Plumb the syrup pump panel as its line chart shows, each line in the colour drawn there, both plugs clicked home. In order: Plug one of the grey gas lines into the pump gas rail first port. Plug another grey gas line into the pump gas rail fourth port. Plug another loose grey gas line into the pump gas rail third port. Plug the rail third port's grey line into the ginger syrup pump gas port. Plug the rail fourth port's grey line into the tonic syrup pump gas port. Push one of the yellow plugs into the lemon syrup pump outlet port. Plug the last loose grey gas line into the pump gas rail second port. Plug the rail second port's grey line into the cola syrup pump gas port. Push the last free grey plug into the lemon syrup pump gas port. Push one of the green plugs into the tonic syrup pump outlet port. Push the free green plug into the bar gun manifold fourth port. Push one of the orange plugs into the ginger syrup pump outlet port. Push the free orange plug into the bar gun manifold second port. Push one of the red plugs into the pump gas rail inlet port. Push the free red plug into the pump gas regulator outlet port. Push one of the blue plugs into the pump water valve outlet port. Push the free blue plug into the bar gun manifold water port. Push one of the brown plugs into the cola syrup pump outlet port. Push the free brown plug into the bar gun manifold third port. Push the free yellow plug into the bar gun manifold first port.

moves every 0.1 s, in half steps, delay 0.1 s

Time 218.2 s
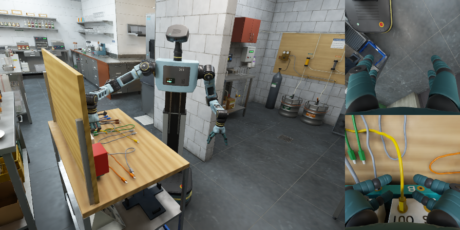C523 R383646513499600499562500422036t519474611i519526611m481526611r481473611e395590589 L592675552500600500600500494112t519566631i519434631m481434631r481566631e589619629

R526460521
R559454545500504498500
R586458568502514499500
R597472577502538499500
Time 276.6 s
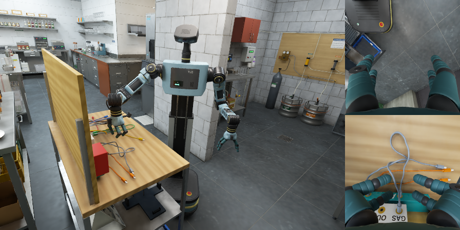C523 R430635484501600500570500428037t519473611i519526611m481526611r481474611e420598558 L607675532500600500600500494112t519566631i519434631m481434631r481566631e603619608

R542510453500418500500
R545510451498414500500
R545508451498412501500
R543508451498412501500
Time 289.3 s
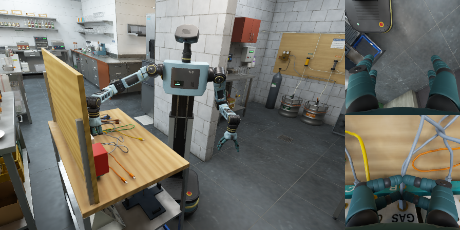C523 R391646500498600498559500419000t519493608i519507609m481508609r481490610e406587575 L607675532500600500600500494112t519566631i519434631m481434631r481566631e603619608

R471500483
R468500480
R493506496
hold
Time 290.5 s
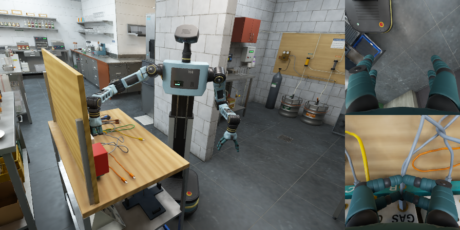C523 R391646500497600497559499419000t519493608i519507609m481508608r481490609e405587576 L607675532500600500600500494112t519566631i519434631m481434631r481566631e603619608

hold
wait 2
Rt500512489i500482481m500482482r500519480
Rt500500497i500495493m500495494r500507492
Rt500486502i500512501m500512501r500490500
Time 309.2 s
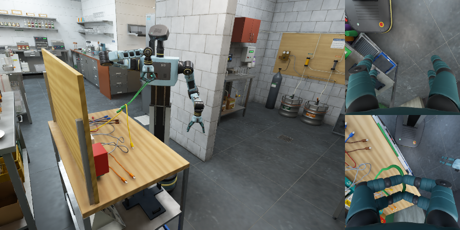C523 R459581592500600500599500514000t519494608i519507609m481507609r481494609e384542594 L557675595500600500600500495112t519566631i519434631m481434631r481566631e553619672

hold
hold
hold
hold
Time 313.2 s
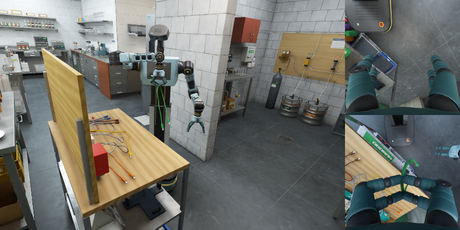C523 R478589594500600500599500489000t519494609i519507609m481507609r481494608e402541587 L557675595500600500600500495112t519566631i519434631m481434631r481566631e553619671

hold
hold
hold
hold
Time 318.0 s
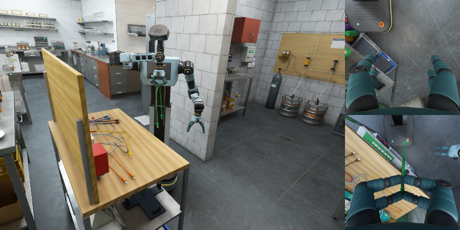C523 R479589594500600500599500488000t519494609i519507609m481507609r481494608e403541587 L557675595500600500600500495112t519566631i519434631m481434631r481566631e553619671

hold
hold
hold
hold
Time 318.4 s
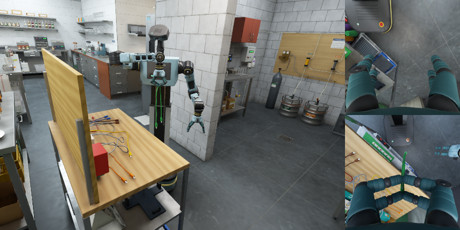C523 R479589594500600500599500488000t519494609i519507609m481507609r481494608e403541587 L557675595500600500600500495112t519566631i519434631m481434631r481566631e553619671

hold
hold
hold
hold
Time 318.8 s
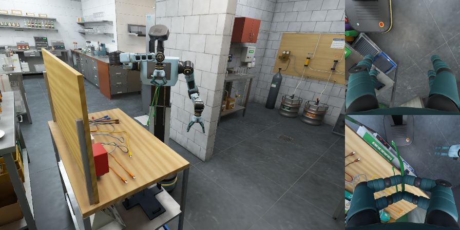C523 R479589594500600500599500488000t519494609i519507609m481507609r481494608e403541587 L557675595500600500600500495112t519566631i519434631m481434631r481566631e553619671

hold
hold
hold
hold
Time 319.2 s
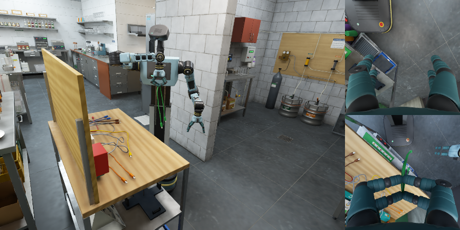C523 R479589594500600500599500488000t519494609i519507609m481507609r481494608e403541587 L557675595500600500600500495112t519566631i519434631m481434631r481566631e553619671

hold
hold
hold
hold
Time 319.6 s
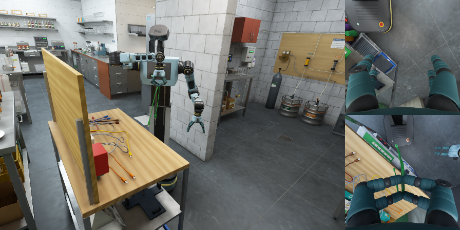C523 R479589594500600500599500488000t519494609i519507609m481507609r481494608e403541587 L557675595500600500600500495112t519566631i519434631m481434631r481566631e553619671

hold
hold
hold
hold
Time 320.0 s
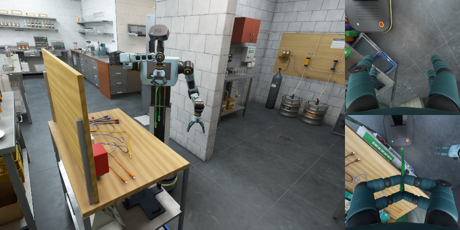C523 R479589594500600500599500488000t519494609i519507609m481507609r481494608e403541587 L557675595500600500600500495112t519566631i519434631m481434631r481566631e553619671

hold
hold
hold
hold
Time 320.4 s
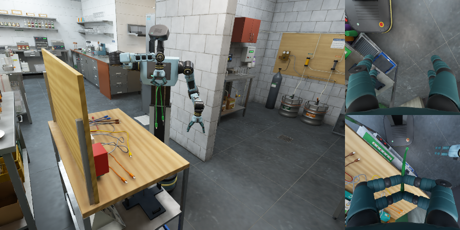C523 R479589594500600500599500488000t519494609i519507609m481507609r481494608e403541587 L557675595500600500600500495112t519566631i519434631m481434631r481566631e553619671

hold
hold
hold
hold
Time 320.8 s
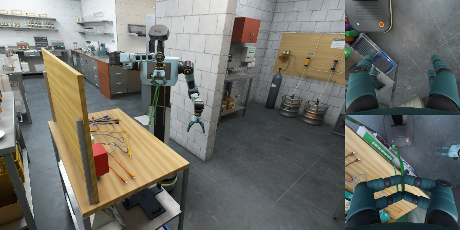C523 R479589594500600500599500488000t519494609i519507609m481507609r481494608e403541587 L557675595500600500600500495112t519566631i519434631m481434631r481566631e553619671

hold
hold
hold
hold
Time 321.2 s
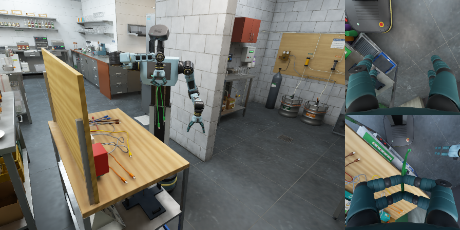C523 R479589594500600500599500488000t519494609i519507609m481507609r481494608e403541587 L557675595500600500600500495112t519566631i519434631m481434631r481566631e553619671

hold
hold
hold
hold
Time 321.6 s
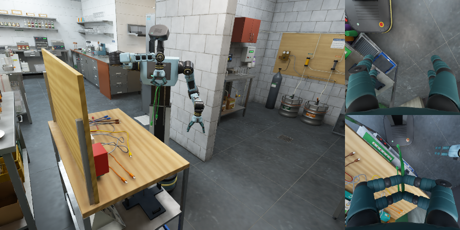C523 R479589594500600500599500488000t519494609i519507609m481507609r481494608e403541587 L557675595500600500600500495112t519566631i519434631m481434631r481566631e553619671

hold
hold
hold
hold
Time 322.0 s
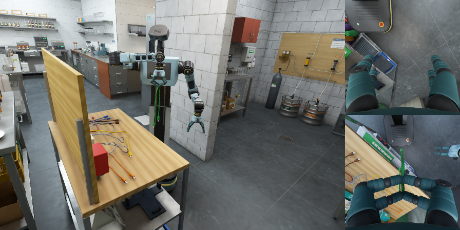C523 R479589594500600500599500488000t519494609i519507609m481507609r481494608e403541587 L557675595500600500600500495112t519566631i519434631m481434631r481566631e553619671

hold
hold
hold
hold
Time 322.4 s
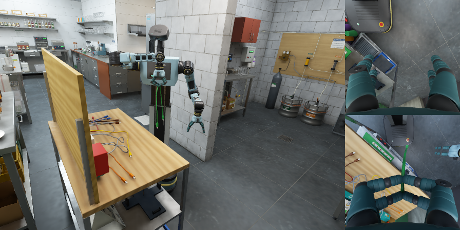C523 R479589594500600500599500488000t519494609i519507609m481507609r481494608e403541587 L557675595500600500600500495112t519566631i519434631m481434631r481566631e553619671

hold
hold
hold
hold
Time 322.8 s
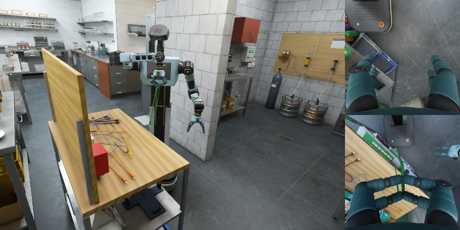C523 R479589594500600500599500488000t519494609i519507609m481507609r481494608e403541587 L557675595500600500600500495112t519566631i519434631m481434631r481566631e553619671

hold
hold
hold
hold
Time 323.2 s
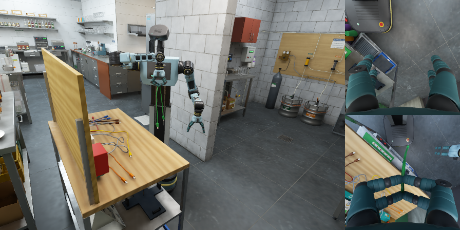C523 R479589594500600500599500488000t519494609i519507609m481507609r481494608e403541587 L557675595500600500600500495112t519566631i519434631m481434631r481566631e553619671

hold
hold
hold
hold
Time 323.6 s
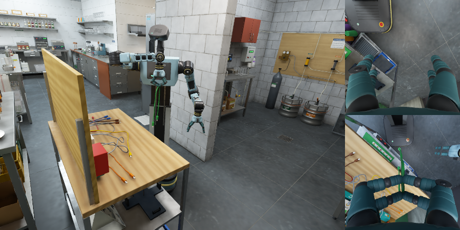C523 R479589594500600500599500488000t519494609i519507609m481507609r481494608e403541587 L557675595500600500600500495112t519566631i519434631m481434631r481566631e553619671

hold
hold
hold
hold
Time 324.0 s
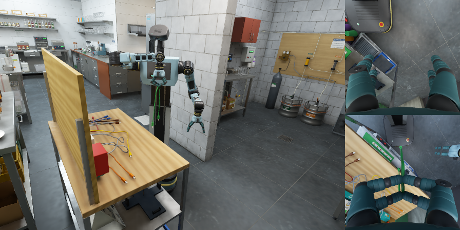C523 R479589594500600500599500488000t519494609i519507609m481507609r481494608e403541587 L557675595500600500600500495112t519566631i519434631m481434631r481566631e553619671

hold
hold
hold
hold
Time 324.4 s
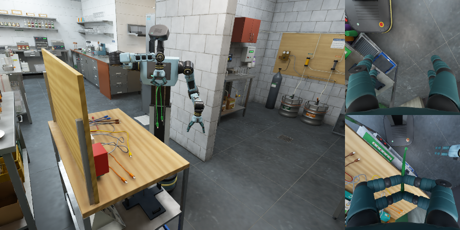C523 R479589594500600500599500488000t519494609i519507609m481507609r481494608e403541587 L557675595500600500600500495112t519566631i519434631m481434631r481566631e553619671

hold
hold
hold
hold
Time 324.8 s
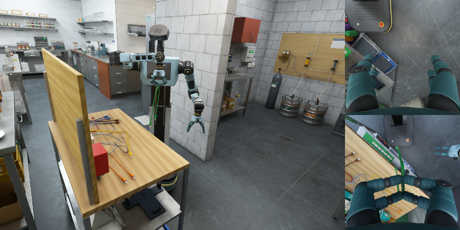C523 R479589594500600500599500488000t519494609i519507609m481507609r481494608e403541587 L557675595500600500600500495112t519566631i519434631m481434631r481566631e553619671

hold
hold
hold
hold
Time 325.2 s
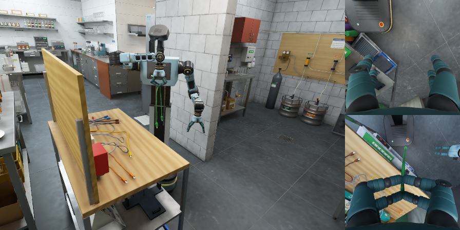C523 R479589594500600500599500488000t519494609i519507609m481507609r481494608e403541587 L557675595500600500600500495112t519566631i519434631m481434631r481566631e553619671

hold
hold
hold
hold
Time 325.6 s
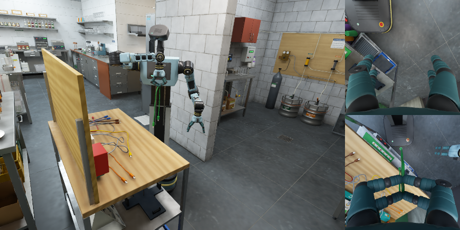C523 R479589594500600500599500488000t519494609i519507609m481507609r481494608e403541587 L557675595500600500600500495112t519566631i519434631m481434631r481566631e553619671

hold
hold
hold
hold
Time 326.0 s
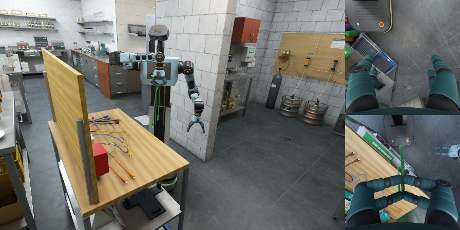C523 R479589594500600500599500488000t519494609i519507609m481507609r481494608e403541587 L557675595500600500600500495112t519566631i519434631m481434631r481566631e553619671

hold
hold
hold
hold
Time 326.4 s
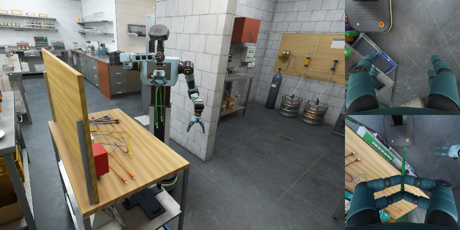C523 R479589594500600500599500488000t519494609i519507609m481507609r481494608e403541587 L557675595500600500600500495112t519566631i519434631m481434631r481566631e553619671

hold
hold
hold
hold
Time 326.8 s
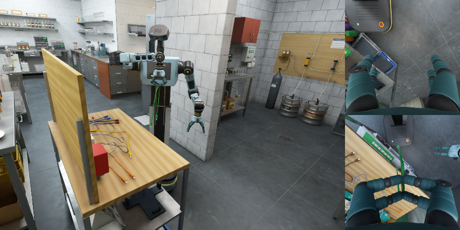C523 R479589594500600500599500488000t519494609i519507609m481507609r481494608e403541587 L557675595500600500600500495112t519566631i519434631m481434631r481566631e553619671

hold
hold
hold
hold
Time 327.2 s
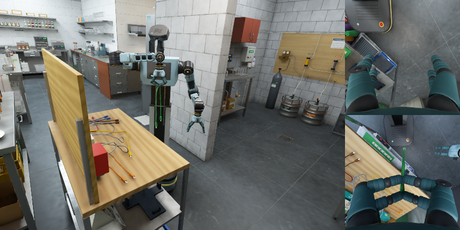C523 R479589594500600500599500488000t519494609i519507609m481507609r481494608e403541587 L557675595500600500600500495112t519566631i519434631m481434631r481566631e553619671

hold
hold
hold
hold
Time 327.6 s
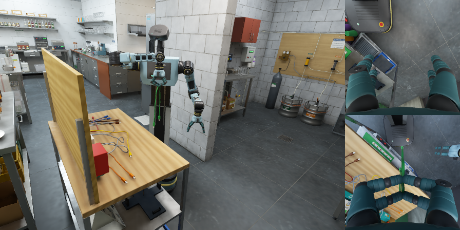C523 R479589594500600500599500488000t519494609i519507609m481507609r481494608e403541587 L557675595500600500600500495112t519566631i519434631m481434631r481566631e553619671

hold
hold
hold
hold
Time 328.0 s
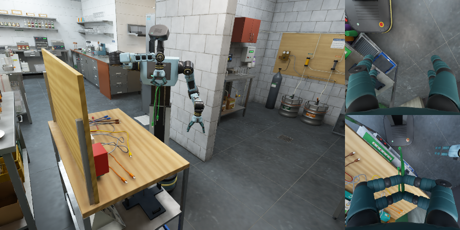C523 R479589594500600500599500488000t519494609i519507609m481507609r481494608e403541587 L557675595500600500600500495112t519566631i519434631m481434631r481566631e553619671

hold
hold
hold
hold
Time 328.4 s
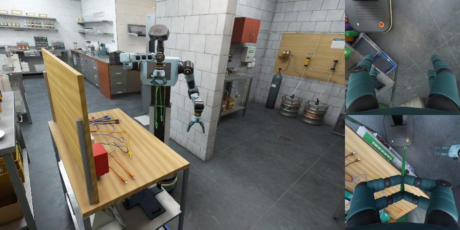C523 R479589594500600500599500488000t519494609i519507609m481507609r481494608e403541587 L557675595500600500600500495112t519566631i519434631m481434631r481566631e553619671

hold
hold
hold
hold
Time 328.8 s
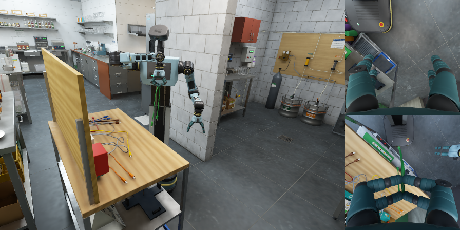C523 R479589594500600500599500488000t519494609i519507609m481507609r481494608e403541587 L557675595500600500600500495112t519566631i519434631m481434631r481566631e553619671

hold
hold
hold
hold
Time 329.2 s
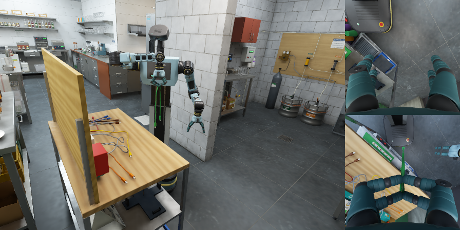C523 R479589594500600500599500488000t519494609i519507609m481507609r481494608e403541587 L557675595500600500600500495112t519566631i519434631m481434631r481566631e553619671

R496492493500504500500
R491482479500510500500
R484466457500518500500
R478454439500526500500
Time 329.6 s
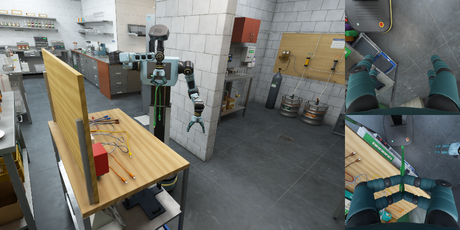C523 R478587592500600500599500485000t519494609i519507609m481507609r481494608e402541587 L557675595500600500600500495112t519566631i519434631m481434631r481566631e553619671

R473454424500532500500e481482510
R469464414500534500500e484486508
R469478408498536500500e486490507
R467490406498536500500
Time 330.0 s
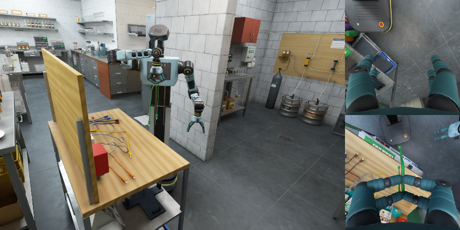C523 R475581581500600501595500470000t519494609i519507609m481507609r481494608e400538589 L557675595500600500600500495112t519566631i519434631m481434631r481566631e553619671

R466500403498536500500
R466504403498536501500
R466506403498536501500
R468506404498536501500
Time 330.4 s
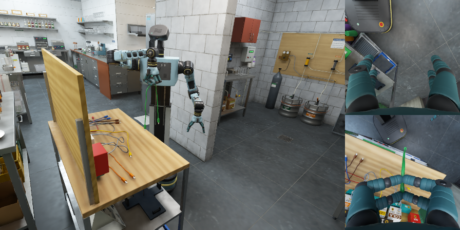C523 R469580564501600501587500451000t519494609i519507609m481507609r481494608e398539589 L557675595500600500600500495112t519566631i519434631m481434631r481566631e553619672

R467508406498536500500
R467508406498536500500e520502494
R469506414498532500500
R473504424498528501500
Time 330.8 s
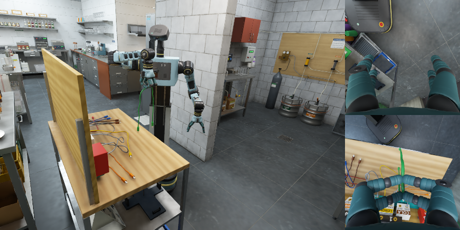C523 R464581546501600501574500432000t519494608i519507609m481507609r481494608e400540588 L557675595500600500600500495112t519566631i519434631m481434631r481566631e553619672

R480504440496524501500
R485504453496518501500
R489502469498514501500
R491500479
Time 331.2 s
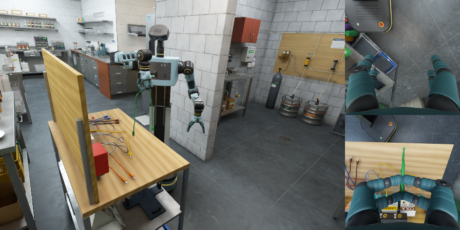C523 R461582536500600501565500424000t519494608i519507609m481507609r481494608e405541587 L557675595500600500600500495112t519566631i519434631m481434631r481566631e553619672

R494500490498504500500
R497500497498502500500
hold
hold
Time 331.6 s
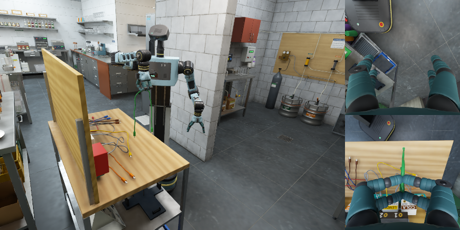C523 R460582533500600500562500421000t519494608i519507609m481507609r481494608e406541587 L557675595500600500600500495112t519566631i519434631m481434631r481566631e553619672

hold
hold
hold
hold
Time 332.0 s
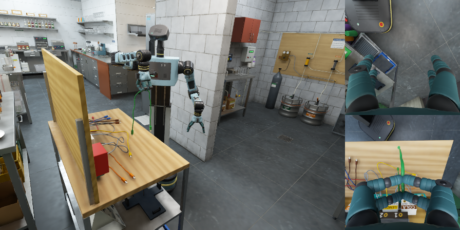C523 R460582533500600500562500421000t519494609i519507609m481507609r481494608e406541587 L557675595500600500600500495112t519566631i519434631m481434631r481566631e553619672

hold
hold
hold
hold
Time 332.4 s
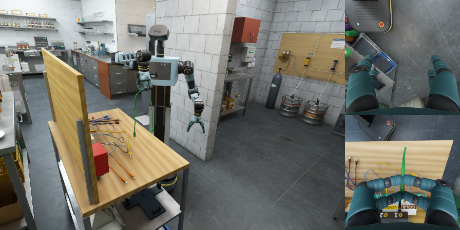C523 R460582533500600500562500421000t519494609i519507609m481507609r481494608e406541587 L557675595500600500600500495112t519566631i519434631m481434631r481566631e553619672

hold
hold
hold
hold
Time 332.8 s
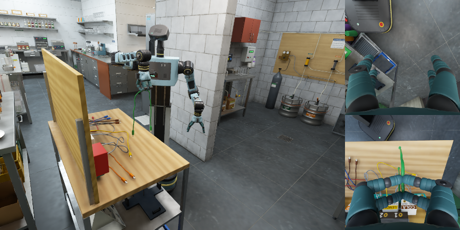C523 R460582533500600500562500421000t519494609i519507609m481507609r481494608e406541587 L557675595500600500600500495112t519566631i519434631m481434631r481566631e553619672

hold
hold
hold
hold
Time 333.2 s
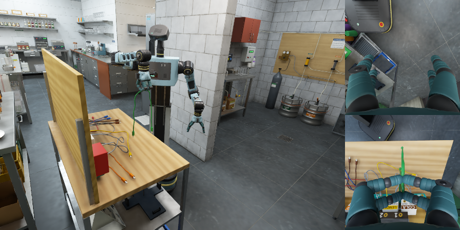C523 R460582533500600500562500421000t519494609i519507609m481507609r481494608e406541587 L557675595500600500600500495112t519566631i519434631m481434631r481566631e553619672

hold
hold
hold
hold
